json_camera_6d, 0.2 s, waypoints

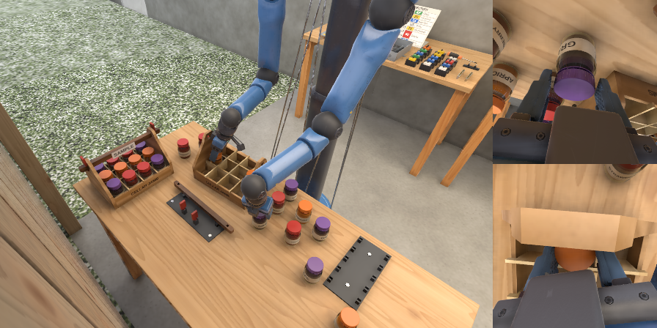R -131 -43 1270, -33 58 74, 39 -63 67, 49. L 50 171 1060, 13 46 88, -90 -30 30, 59. Base. Camera 1759, 1 -72 -69
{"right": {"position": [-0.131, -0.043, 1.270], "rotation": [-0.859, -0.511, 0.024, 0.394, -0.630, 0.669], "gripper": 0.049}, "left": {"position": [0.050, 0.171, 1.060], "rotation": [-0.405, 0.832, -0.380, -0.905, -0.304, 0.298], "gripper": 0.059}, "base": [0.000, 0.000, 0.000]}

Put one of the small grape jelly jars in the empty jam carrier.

{"right": {"position": [-0.131, -0.042, 1.270], "rotation": [-0.862, -0.507, 0.018, 0.386, -0.633, 0.671], "gripper": 0.064}, "left": {"position": [0.050, 0.171, 1.060], "rotation": [-0.405, 0.832, -0.380, -0.905, -0.304, 0.298], "gripper": 0.038}, "base": [0.000, 0.000, 0.000]}
